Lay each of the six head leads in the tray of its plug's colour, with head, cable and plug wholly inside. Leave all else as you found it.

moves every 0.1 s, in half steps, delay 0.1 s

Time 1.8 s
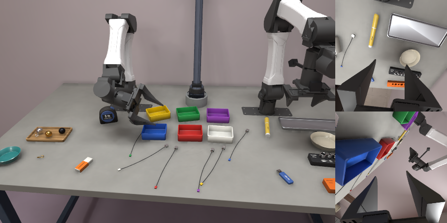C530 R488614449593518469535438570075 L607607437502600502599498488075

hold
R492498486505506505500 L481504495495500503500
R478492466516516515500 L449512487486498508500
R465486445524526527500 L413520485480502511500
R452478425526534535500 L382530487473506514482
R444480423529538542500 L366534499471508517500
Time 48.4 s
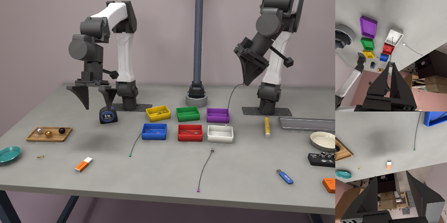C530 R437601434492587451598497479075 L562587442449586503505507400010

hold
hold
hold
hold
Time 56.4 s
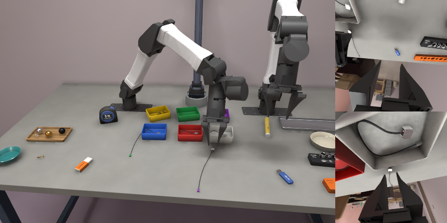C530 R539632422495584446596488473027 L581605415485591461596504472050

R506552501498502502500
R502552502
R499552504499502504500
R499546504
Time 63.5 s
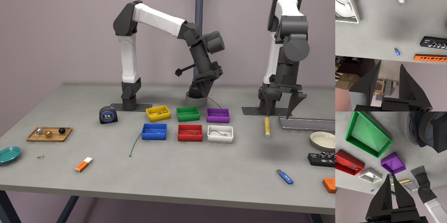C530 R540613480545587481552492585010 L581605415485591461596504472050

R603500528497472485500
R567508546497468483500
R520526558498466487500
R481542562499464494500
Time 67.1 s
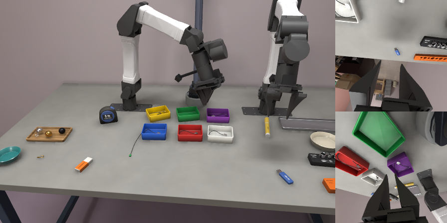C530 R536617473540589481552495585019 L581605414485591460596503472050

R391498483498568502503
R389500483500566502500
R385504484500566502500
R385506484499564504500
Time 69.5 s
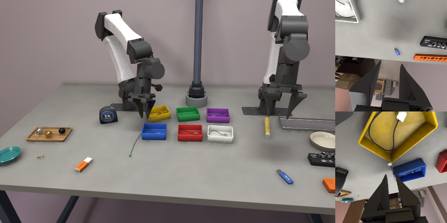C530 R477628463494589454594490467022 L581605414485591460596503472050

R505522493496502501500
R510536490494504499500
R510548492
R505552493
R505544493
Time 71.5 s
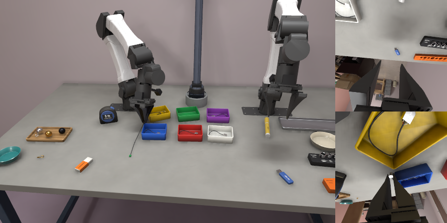C530 R476629460493589455594491468010 L581605414485591460596503472050

R483374471509454506500
R481382472508446510500
R484386467506438509500
R487400449501436506500
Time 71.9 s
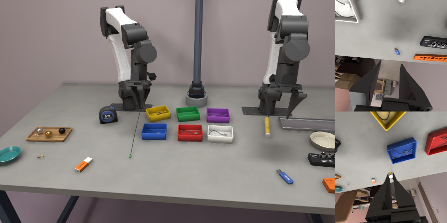C530 R475609451500587451598490483010 L581605414485591460596503472050

R490416441497436506500
R497442469501438504500
R508458510507440505500
R519448554507440505500
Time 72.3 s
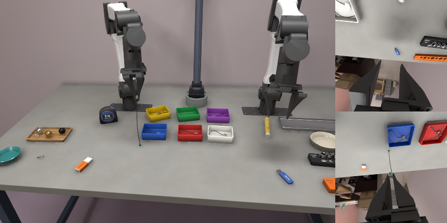C530 R473596441510585448599492506010 L581605414485591460596503472050

R529434580506440503500
R536430585502440500500
R542434585498440500500
R541446580498442500500
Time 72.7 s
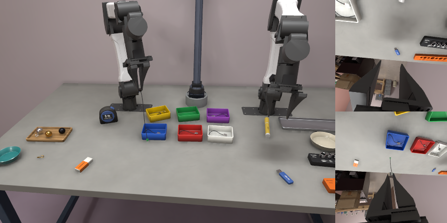C530 R477588448521585452595494531010 L581605414485591460596503472050

R538458574500442500500
R539466570502444500500
R539470568500444500500
R539478568500442500500
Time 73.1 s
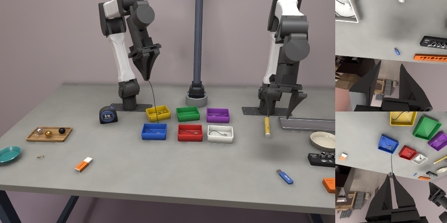C530 R484583457532585458584495554010 L581605414485591460596503472050

R539486570498442500500
R537490567498444498500
R537494565498444498500
R538502563500444498500
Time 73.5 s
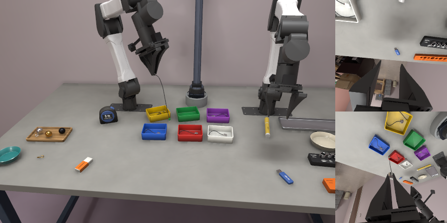C530 R490581465542585467567496574010 L581605414485591460596503472050

R540512562500444500500
R546518561500442500500
R548522561500442500500
R549522555500444500500
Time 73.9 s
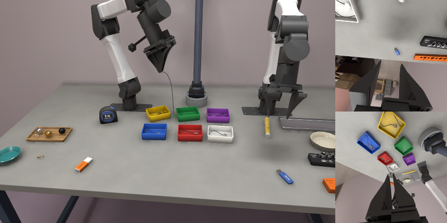C530 R496582473549584478546497589010 L581605414485591460596503472050

R548520549500444500500
R544518540500450500500
R537516533502456502500
R530514526502464502500
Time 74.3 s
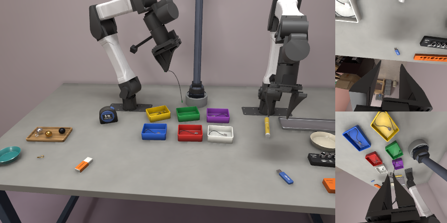C530 R502584480552585490524497597010 L581605414485591460596503472050

R523510520502472500500
hold
R512504510
hold
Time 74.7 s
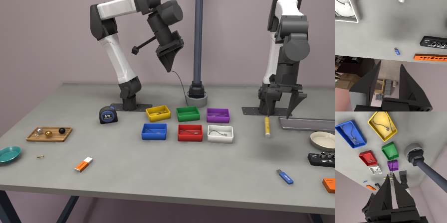C530 R504585482551586495513497599010 L581605414485591460596503472050

hold
hold
hold
hold
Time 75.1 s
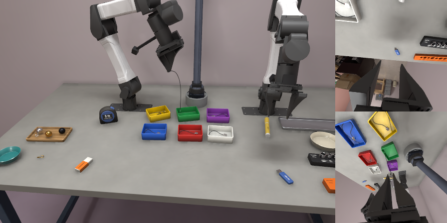C530 R504585482551586496513497599010 L581605414485591460596503472050

hold
hold
hold
hold
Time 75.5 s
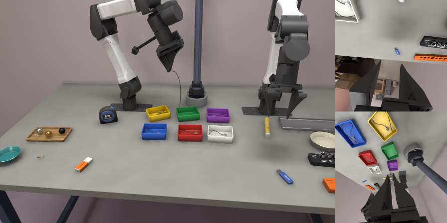C530 R504585482551586496513497599010 L581605414485591460596503472050

hold
hold
hold
hold
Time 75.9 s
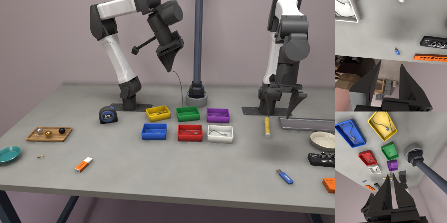C530 R504585482551586496512497599010 L581604414485591460596503472050

hold
hold
hold
hold
R494516499497488493500
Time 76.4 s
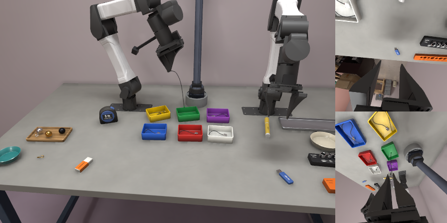C530 R504585482551586496512497599010 L581604414485591460596503472050

R478528488494486489500
R464542473492488488500
R460542461490494490500
R477538457492504490500
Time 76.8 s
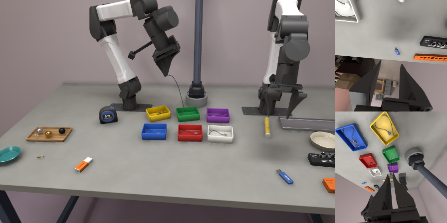C530 R499590480552585495512498599010 L581604414485591460596503472050

R500538464493512493500
R526548478499522496500
R550556495502530498500
R573562515504536503500
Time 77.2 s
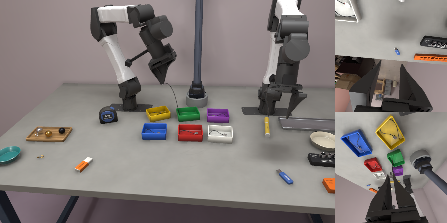C530 R497596477551586492517499599010 L581604414485591460596503472050

R586564529505536505500
R576568515505532507500
R554568491503528509500
R535566474499522506500
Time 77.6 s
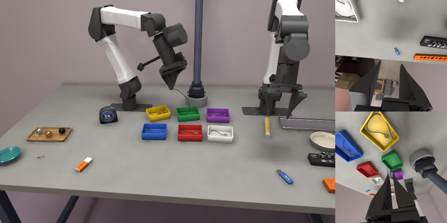C530 R506605483546588492525496597010 L581604414485591460596503472050

R529562473497512506500
R549540488496504499500
R572518505495498493500
R585508523494490491500
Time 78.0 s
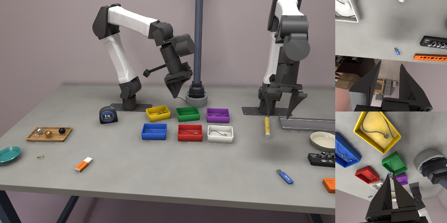C530 R510613481542590491530496595010 L581604414485591460596503472050

R582508541496482489500
R546518549498474489500
R507532552498470489500
R473546550499468492500
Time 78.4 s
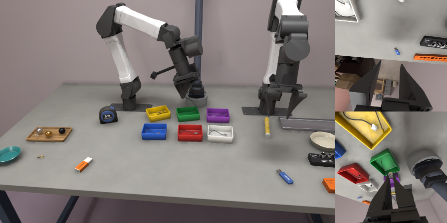C530 R518616488544590495519496598010 L581604414485591460596503472050

R455554547499464496500
R492534525499466496500
R547510498497468493500
R591498467497472493500
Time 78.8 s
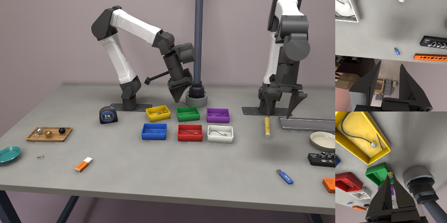C530 R512624493542591501507496600010 L581604414485591460596503472050

R605500445495474495500
R580516435494480497500
R536544435496484501500
R495562448497488506500
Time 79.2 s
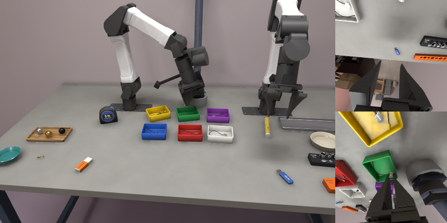C530 R522626486540592503498498600010 L581604414485591460596503472050

R478564464501490508500
R477554480501492506500
R481542491
R492528497
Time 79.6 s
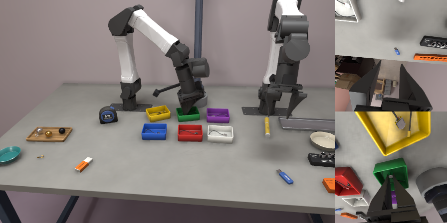C530 R518634480535594503496499600010 L581604414485591460596503472050

R500518498502496498510
R502514500502496498509
hold
hold
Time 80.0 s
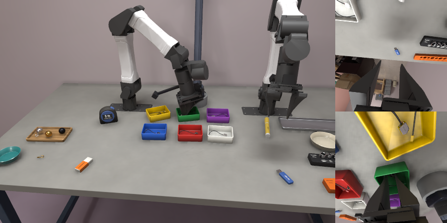C530 R518635480535594502495499600019 L581604414485591460596503472050

hold
hold
hold
R491468505506498503500
